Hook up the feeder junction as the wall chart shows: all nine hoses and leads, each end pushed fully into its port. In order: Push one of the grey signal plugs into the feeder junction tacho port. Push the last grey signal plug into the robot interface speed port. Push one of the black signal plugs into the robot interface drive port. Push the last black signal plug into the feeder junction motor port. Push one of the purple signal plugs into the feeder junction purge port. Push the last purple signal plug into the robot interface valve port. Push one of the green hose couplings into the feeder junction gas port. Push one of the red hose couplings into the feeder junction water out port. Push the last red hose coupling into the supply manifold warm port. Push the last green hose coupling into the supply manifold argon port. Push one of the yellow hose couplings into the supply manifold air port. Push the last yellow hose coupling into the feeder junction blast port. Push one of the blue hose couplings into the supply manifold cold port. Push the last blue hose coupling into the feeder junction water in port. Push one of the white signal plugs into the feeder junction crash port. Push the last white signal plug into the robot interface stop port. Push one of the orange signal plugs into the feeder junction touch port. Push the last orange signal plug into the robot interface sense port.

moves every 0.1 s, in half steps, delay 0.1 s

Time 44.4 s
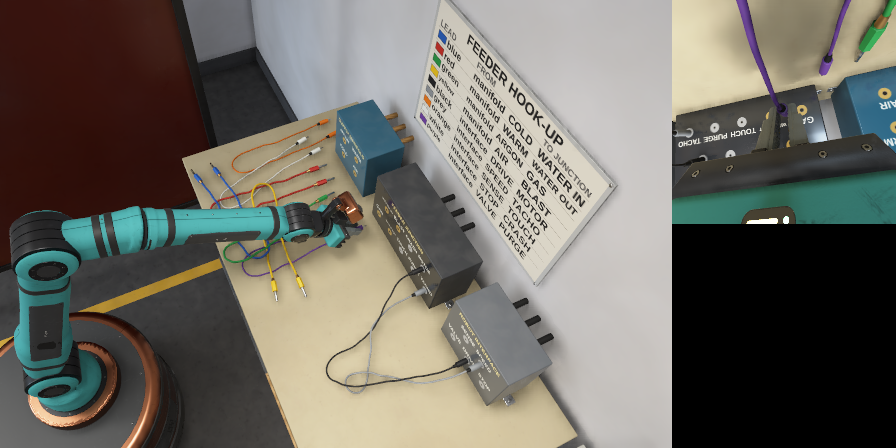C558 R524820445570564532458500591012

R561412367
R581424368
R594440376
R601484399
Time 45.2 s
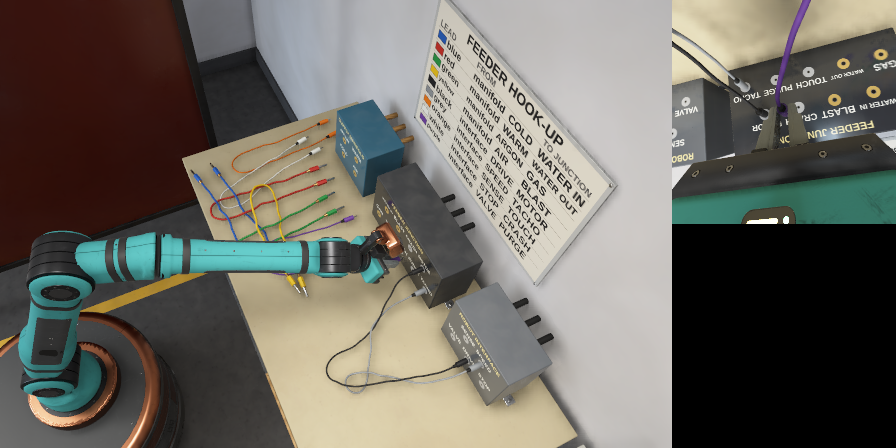C558 R547808412569565532458500591012

R520590505
R511556505
hold
hold
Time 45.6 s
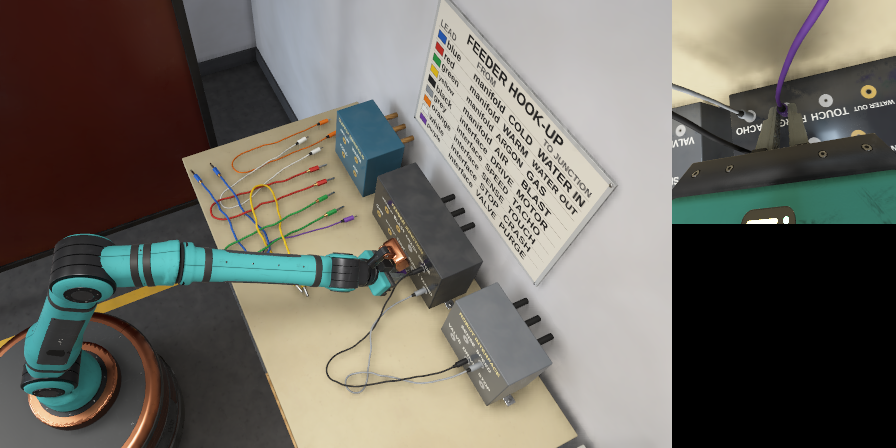C558 R552824412570564532458500591012

hold
hold
R499496502
R503496503500498500500
R506496505
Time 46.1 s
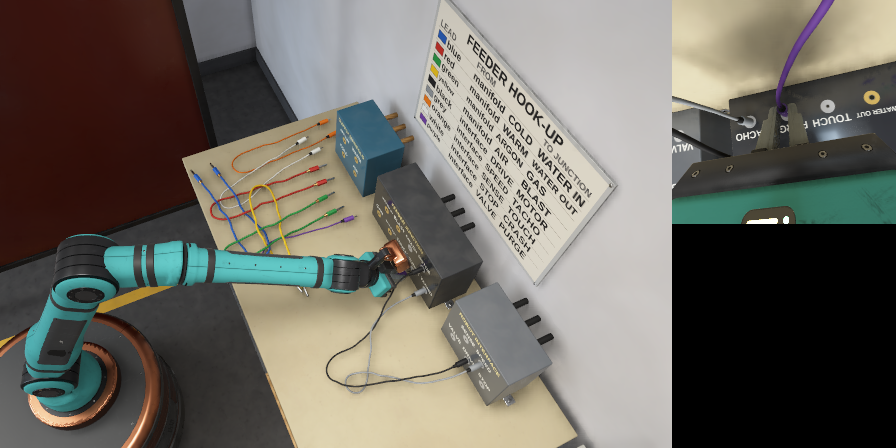C558 R552825413570564532458500591012

R510498507
R510496507
R510496507
R511496505
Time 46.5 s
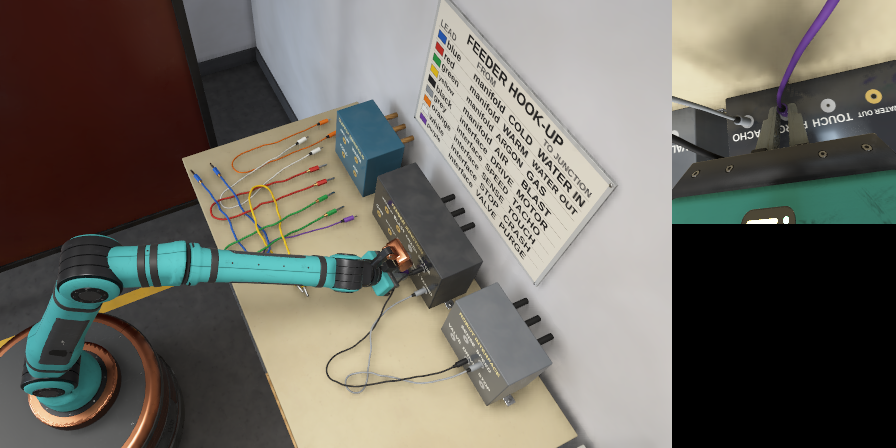C558 R554825414569564532458500591012

R511498505
R512498508
R514498509
R515498509
